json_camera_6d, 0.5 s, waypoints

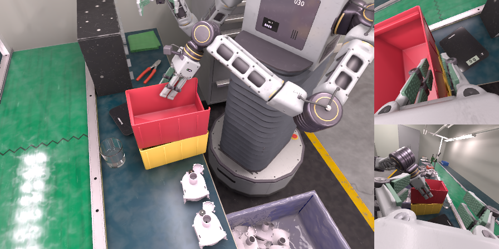R -101 -401 918, 3 86 -51, -100 6 4, 112. L -68 -120 914, -54 67 51, -27 -71 65, 30. Camera 860, -1 -63 -77
{"right": {"position": [-0.101, -0.401, 0.918], "rotation": [-0.067, -0.511, -0.857, -0.997, 0.058, 0.043], "gripper": 0.112}, "left": {"position": [-0.068, -0.120, 0.914], "rotation": [-0.794, -0.214, -0.570, -0.273, -0.712, 0.647], "gripper": 0.030}}

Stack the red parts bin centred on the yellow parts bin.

{"right": {"position": [-0.101, -0.402, 0.918], "rotation": [-0.065, -0.511, -0.857, -0.997, 0.057, 0.042], "gripper": 0.112}, "left": {"position": [-0.019, -0.180, 0.866], "rotation": [-0.794, -0.211, -0.571, -0.273, -0.715, 0.644], "gripper": 0.112}}
